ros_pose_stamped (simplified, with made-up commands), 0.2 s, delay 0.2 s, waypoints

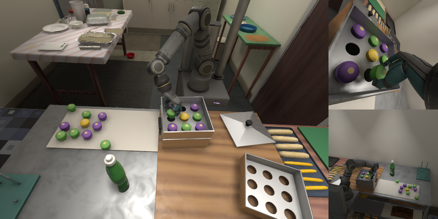R 389 -186 1033, 15 -9 -98, 50 86 0, 27, tips 13 11 104, 13 65 105, 5 37 55. Base. Camera 864 -237 1554, -69 2 -73, -2 100 4
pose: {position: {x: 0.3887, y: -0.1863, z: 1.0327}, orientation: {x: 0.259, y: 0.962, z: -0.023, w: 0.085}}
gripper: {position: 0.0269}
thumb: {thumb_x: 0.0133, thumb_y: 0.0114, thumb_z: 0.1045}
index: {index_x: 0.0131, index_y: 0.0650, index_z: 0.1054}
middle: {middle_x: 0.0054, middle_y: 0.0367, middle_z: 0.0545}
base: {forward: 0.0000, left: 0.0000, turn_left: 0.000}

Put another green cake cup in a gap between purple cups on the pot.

pose: {position: {x: 0.3887, y: -0.1863, z: 1.0267}, orientation: {x: 0.261, y: 0.961, z: -0.024, w: 0.086}}
gripper: {position: 0.0133}
thumb: {thumb_x: 0.0134, thumb_y: 0.0179, thumb_z: 0.1038}
index: {index_x: 0.0137, index_y: 0.0574, index_z: 0.1046}
middle: {middle_x: 0.0054, middle_y: 0.0367, middle_z: 0.0552}
